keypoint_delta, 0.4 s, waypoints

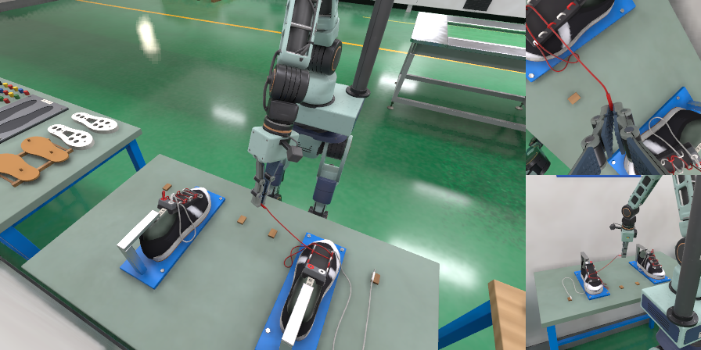R -1 498 419, -20 95 -26, -72 -32 -62, 4. Base. Camera 698, 1 71 71, 100 -2 0

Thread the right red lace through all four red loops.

R409425545513505520512513535 B500500500
